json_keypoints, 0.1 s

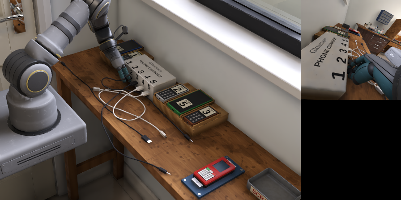R 453 116 829, 34 -14 -93, -38 -92 0, 0, tips 6 39 100, 19 56 107, 2 47 106. Base. Camera -267 -941 1689, 50 63 -60, 81 -59 5
{"arm": {"points": [411.8, 132.9, 940.5, 456.7, 124.8, 829.1, 449.0, 106.3, 829.1], "thumb": [5.9, 39.0, 100.2], "index": [19.3, 55.9, 106.7], "middle": [2.4, 46.8, 105.8]}, "base": [0.0, 0.0, 0.000]}

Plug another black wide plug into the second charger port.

{"arm": {"points": [414.0, 133.9, 940.5, 459.0, 125.7, 829.1, 451.3, 107.3, 829.1], "thumb": [17.4, 65.0, 82.7], "index": [15.9, 24.4, 91.2], "middle": [3.9, 33.8, 97.9]}, "base": [0.1, 0.0, 0.000]}
